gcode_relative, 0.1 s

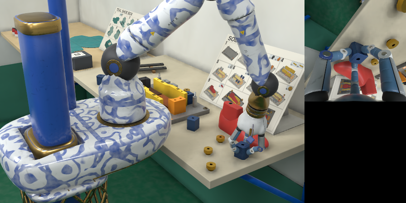R 394 -183 855, 5 27 -96, -23 94 25, 30, tips 0 -19 144, 22 11 146, -23 11 146. Base. Camera -402 -961 1487, 47 79 -40, 86 -51 -1

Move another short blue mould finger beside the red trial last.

G91 G1 X0.5 Y-0.2 Z-1.9 A0.1 B0.1 C-0.2 S15.3
M100 (thumb) 0.0 -5.8 2.9
M100 (index) 17.0 2.5 13.0
M100 (middle) -17.0 2.4 12.0
